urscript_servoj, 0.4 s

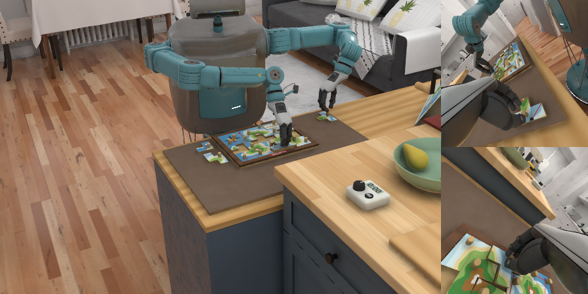R joints 110 -12 -98 77 58 -86 94, 551 131 55, 1 -3 -100, 100 -4 1, 4, tips 15 36 125, 24 53 125, 6 55 126. L joints 122 113 -104 131 112 -67 -46, 345 371 60, 0 0 -100, -50 87 0, 18, tips 16 -31 125, 24 -64 126, 6 -63 125. Torso joints 153. Base. Camera 2191 -370 968, -87 15 -48, 20 98 -6
servoj([1.9236, -0.2068, -1.7097, 1.3489, 1.0150, -1.4928, 1.6461]) # right
rq_move(245) # right
set_thumb([0.015, 0.036, 0.125]) # right
set_index([0.024, 0.053, 0.125]) # right
set_middle([0.006, 0.055, 0.126]) # right
servoj([2.1213, 1.9701, -1.8122, 2.2809, 1.9470, -1.1706, -0.8070]) # left
rq_move(207) # left
set_thumb([0.016, -0.031, 0.125]) # left
set_index([0.024, -0.064, 0.126]) # left
set_middle([0.006, -0.063, 0.125]) # left
set_torso([0.153])
set_base([0.000, 0.000, 0.0000])

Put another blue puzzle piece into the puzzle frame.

servoj([1.8683, -0.1998, -1.6603, 1.3472, 0.9492, -1.5295, 1.6187]) # right
rq_move(255) # right
set_thumb([0.016, 0.040, 0.123]) # right
set_index([0.024, 0.051, 0.125]) # right
set_middle([0.006, 0.052, 0.125]) # right
servoj([2.1208, 1.9683, -1.8136, 2.2794, 1.9466, -1.1692, -0.8072]) # left
set_thumb([0.015, -0.030, 0.125]) # left
set_index([0.024, -0.063, 0.126]) # left
